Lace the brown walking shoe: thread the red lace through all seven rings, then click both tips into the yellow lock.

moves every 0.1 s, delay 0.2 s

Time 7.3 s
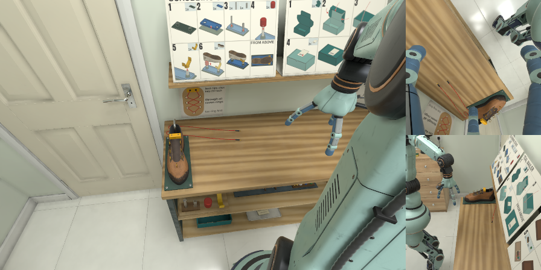C545 R588596350500600500414500449142t500418647i571541647m429541647e545510277 E469545

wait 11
R500499500
Re499505499
hold
Re498511498
Re498512497
Re498515498
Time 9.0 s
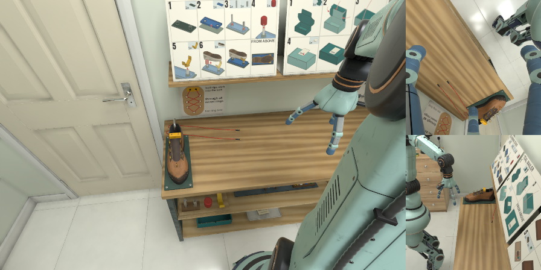C545 R588595350500600500414500449142t500418647i571541647m429541647e545510277 E469545

Re498514497
Re498516498
Re498518498
R500499500e498519498
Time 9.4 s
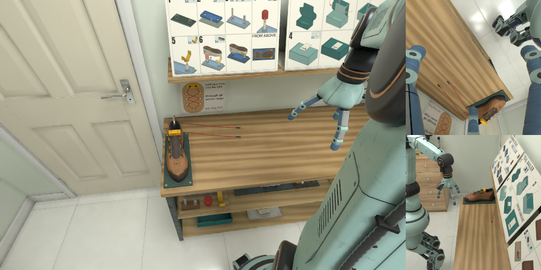C545 R589589349500600500414500449142t500418647i571541647m429541647e544510276 E469545

Re498520498
Re499520499
Re499520500
Re499520500
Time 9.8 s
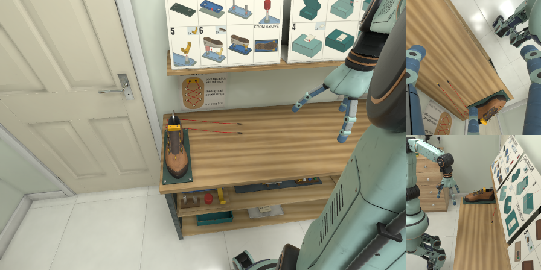C545 R589581349501600500414501449142t500418647i571541647m429541647e543510274 E469545

Re499520500
Re499520501
Re499520501
R500500500e499520502
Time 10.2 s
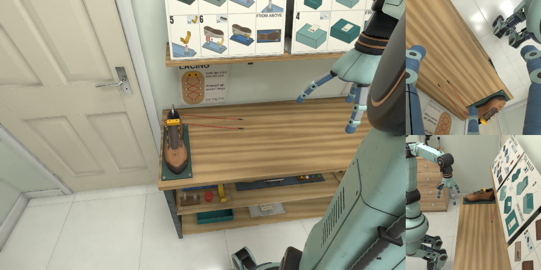C545 R589573349501600500414501449142t500418647i571541647m429541647e543510274 E469545

Re499520503
Re499520503
Re499521504
Re499522505
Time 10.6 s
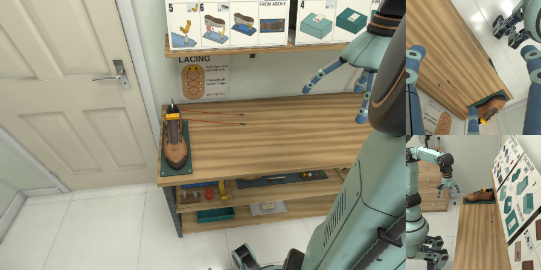C545 R590564348501600500414501449142t500418647i571541647m429541647e543510274 E469545

Re499522506
Re500522507
R500501500e500523507
Re500524508
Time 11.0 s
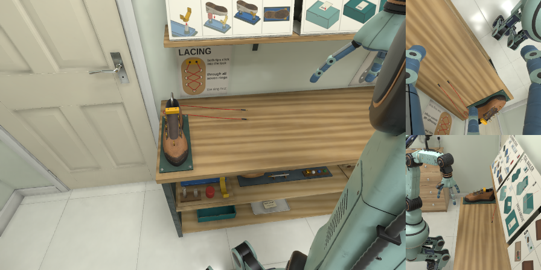C545 R591555346501600500414501449142t500418647i571541647m429541647e544511274 E469545

Re501525510
Re501523510
Re501519508
R499501500e501514506
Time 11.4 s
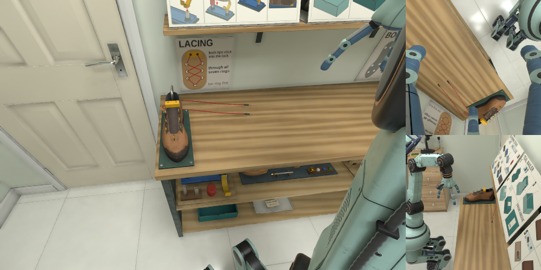C545 R592545344500600500414501449142t500418647i571541647m429541647e545511275 E469545

Re501511505
Re501510505
R500501501
Re501505503
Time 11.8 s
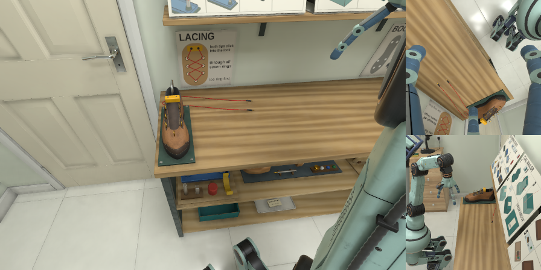C545 R593539342500600500414501449142t500418647i571541647m429541647e547511276 E469545

hold
hold
hold
hold
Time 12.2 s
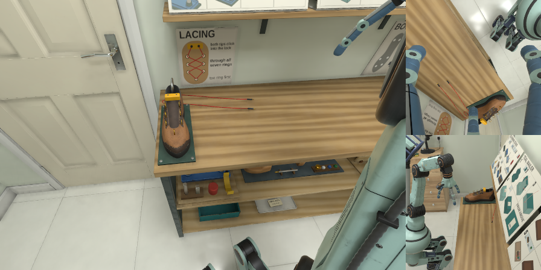C545 R593537341500600500414500449142t500418647i571541647m429541647e548512277 E469545

B501501498
B503505492
B506512483
B510518473
B513524464
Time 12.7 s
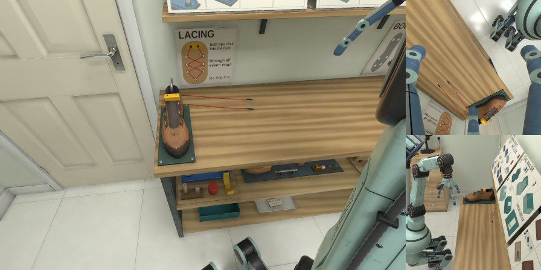C545 R593537341500600500414500449142t500418647i571541647m429541647e547512277 E469545

B516528457
B518531452
B520533449
B520534448
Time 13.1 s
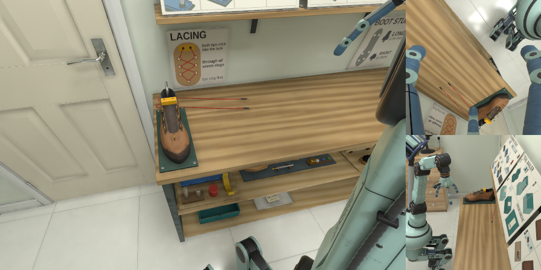C545 R593537341500600500414500449142t500418647i571541647m429541647e547512277 E469545

B520533448
B518531450
B517529454
B514525462
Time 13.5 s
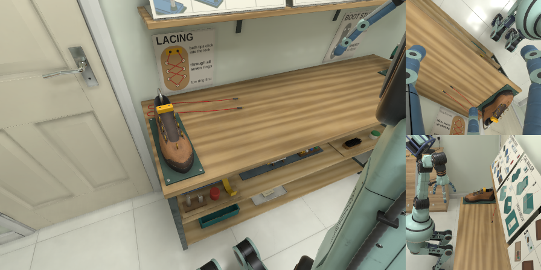C545 R593537341500600500414500449142t500418647i571541647m429541647e548512277 E469545

B511520470
B508514478
B505508487
hold
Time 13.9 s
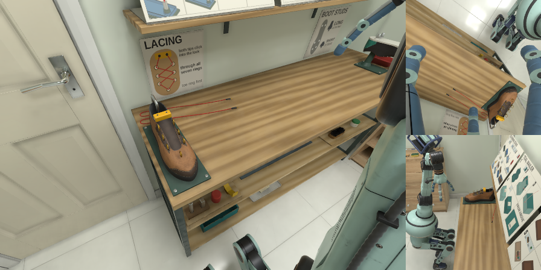C545 R593537341500600500414500449142t500418647i571541647m429541647e548512277 E469545

hold
hold
hold
hold
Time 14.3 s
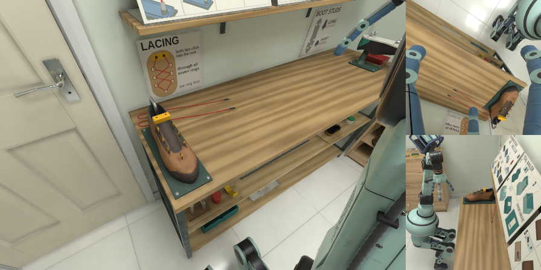C545 R593537341500600500414500449142t500418647i571541647m429541647e547512277 E469545

E507500
E530500
E560501
E585502
E591502
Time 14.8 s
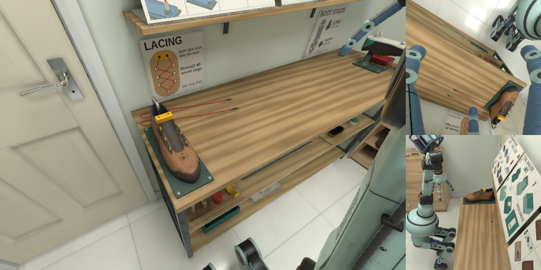C545 R597537338500600500412500452142t500418647i571541647m429541647e549512275 E471545

E573501
hold
hold
hold
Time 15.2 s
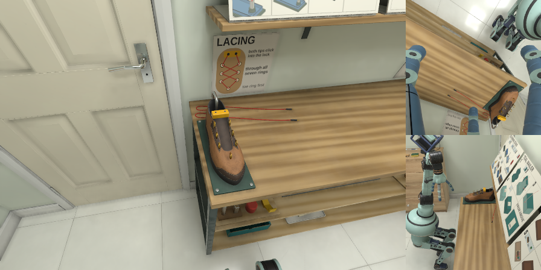C546 R629537298500600500401500485142t500418647i571541647m429541647e562511256 E491546

hold
hold
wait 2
R497509507500501498500t500511500i491495500m509495500
R493519516500502496500t500512500i490494500m510494500
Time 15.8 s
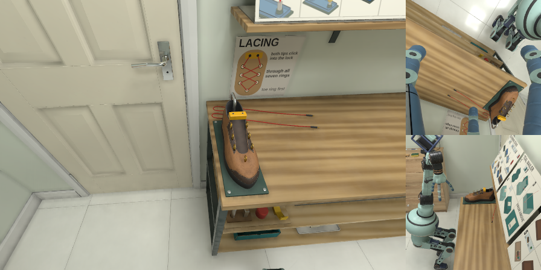C546 R633537290500600500400500492142t500418647i571541647m429541647e564511252 E495546

R489528523500502495500t500511500i490495500m509495500
R487533527500503494500t500507499i491495499m509495499
R487536529500503493500t500506500i491495500m509495500
R487536529500503492500t500505500i491494500m509495500
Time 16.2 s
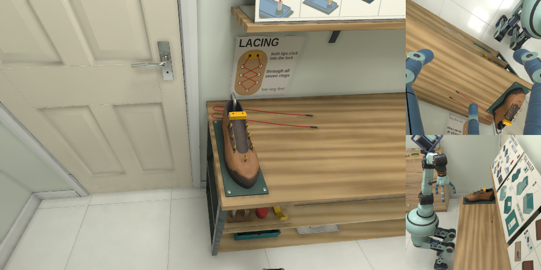C546 R631544296505600500400505494125t500430647i561535647m439535647e559511251 E495546

R487536529500503492500t500506500i490494500m510494500
R486536530500503493500t500507500i490494500m510494500
R486536530501503493500t500508500i490494500m510494500
R487537530501503493500t500508500i490494498m510494499
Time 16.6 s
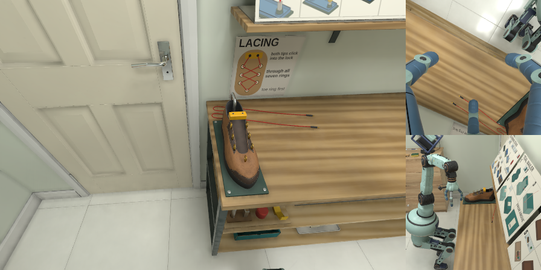C546 R625560308516599498401516499104t500437647i550529647m449529647e554510248 E495546

R487536529500503493500t500508500i490494494m510494495
R487536530500503493500t500508500i490494490m510494491
R487536530501503493500t500508500i489494488m511494487
R487537530501503493500t500511494i490494491m510495490
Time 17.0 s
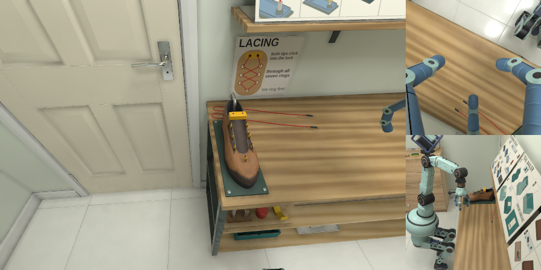C546 R619576321526596497404527503078t500447647i538521645m462522645e555511251 E495546

R487536529500503493500t500512491i490495495m510495494
R487536530500503493500t500512488i491495498m509495498
R487536531501503493500t500513491i489494500m511493500
R487533533501503494500t500510494i496497500m506496500
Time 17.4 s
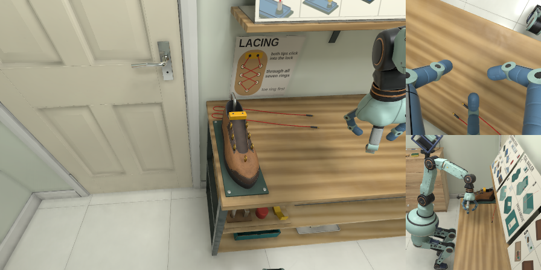C546 R614592334536593495407537507050t500460642i525514633m475515633e557513259 E495546

R489529536500502495500t500507498i496497500m504497500
R490524540500502496500t500505500i497498500m503498500
R492517544t500504500m502499500
R494511547501500498500t500506500
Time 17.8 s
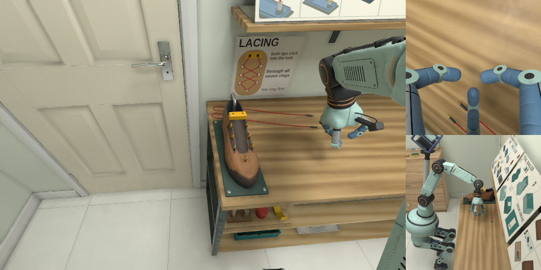C546 R608606349545589493412545511028t500473633i517510633m483509633e559520273 E495546

R496507548t500507500
R496504547t500506500
R497502539t500501499i498499499m502499499
R498502529t500502498i495497497m506497497
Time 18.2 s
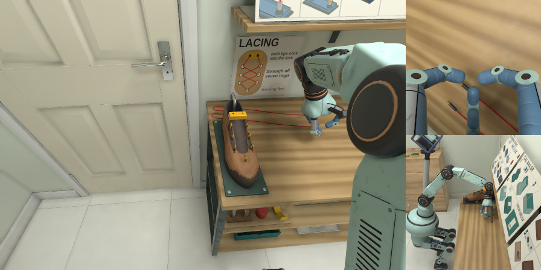C546 R605611369547588493413548513020t500479633i514508633m485508633e561533290 E495546

R499501515t500501500i500501500m501500500
R500500505m499501501
Ri503502501
R500499500500500500500
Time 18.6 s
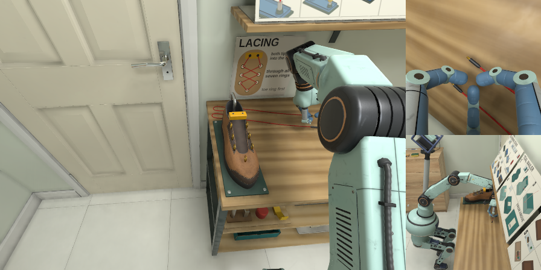C546 R604613381547588493413548513013t500483632i511506631m489507631e562545300 E495546

Rm499500500
R500500500
R501502499
R506508496
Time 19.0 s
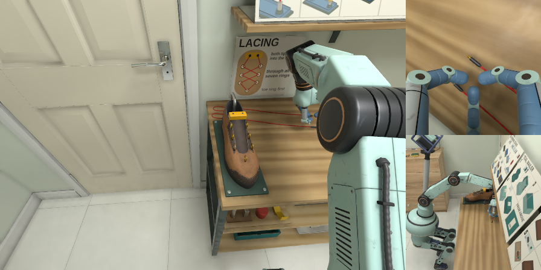C546 R604612382547588493413548513017t500483633i514508632m486508633e562545300 E495546

R511514492
R511516492
R508515495
R503509498
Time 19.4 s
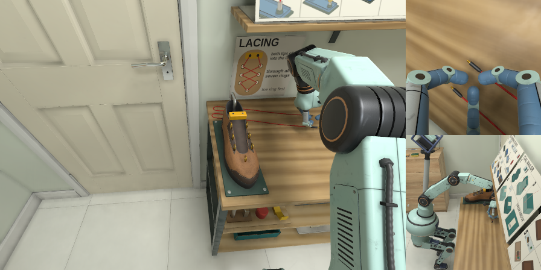C546 R607615380547588493413548513017t500483633i514508632m486508633e563544300 E495546

hold
hold
hold
R500502500
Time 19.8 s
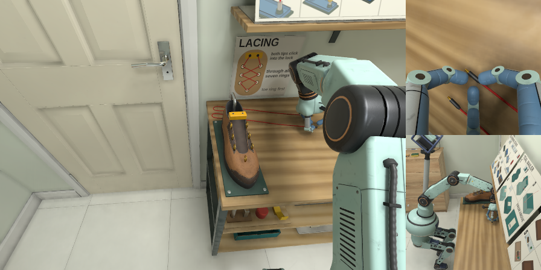C546 R609619379547588493413548513017t500483633i514508632m486508633e563544299 E495546

R500503500
R500504500
R500504500
R500504500
R500500500
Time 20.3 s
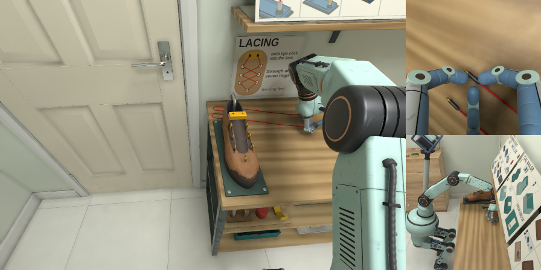C546 R609621379547588493413548513017t500483633i514508632m486508633e563544300 E495546

hold
Rm500501501
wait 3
R500500499501501500500
R500501499501502500500
Rm500501500
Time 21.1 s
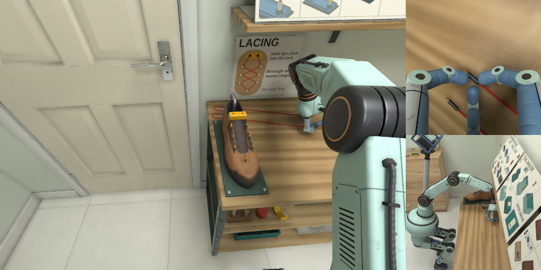C546 R609621379547588493413548513017t500483633i514508632m486508633e563544300 E495546

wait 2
Rt500505500i496498501m504498501
Rm504498501
Rt500505500m504498500
R500500500t500505500i495498500m505497500
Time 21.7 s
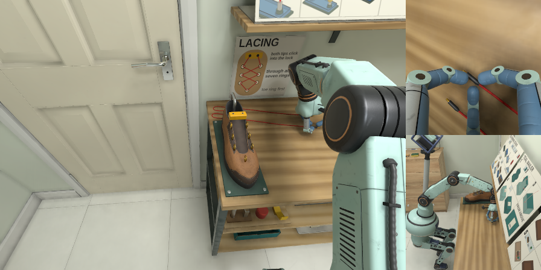C546 R609621378547588493413548515015t500484633i514508632m486507633e563544300 E495546

Rt500505500i495497500m505497500
Rt500505500m505497500
Rt500500499i498499498m503499498
R500501500t500501498i496498496m505498495
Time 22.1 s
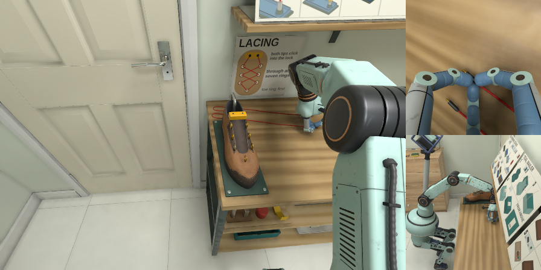C546 R608621378547588493413548514004t500491633i509505634m491505634e563544300 E495546

hold
hold
hold
hold
